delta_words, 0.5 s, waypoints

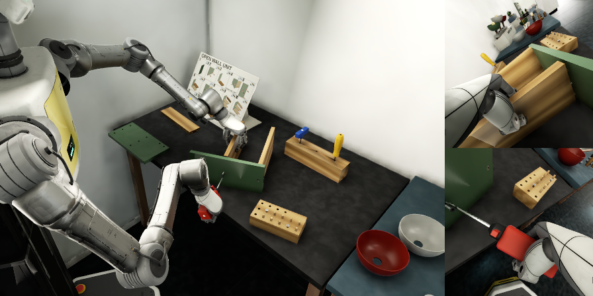R -60 961 859, -36 90 26, 85 43 -30, 0, tips 17 40 129, 24 57 132, 6 49 130, -11 57 130. L 59 893 1158, 5 100 0, -94 5 34, 10, tips 15 -31 134, 25 -57 135, 6 -57 135, -11 -57 132. Base. Camera 1736, 0 61 79, 100 0 0

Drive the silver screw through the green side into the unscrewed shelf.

R right 2 away 6 tipnear 1t501523492i498487495m499499500r499498500 L left 4 down 11 near 2 tipaway 0 close 10t504463484i495521490m499511494r500505498 B500500500
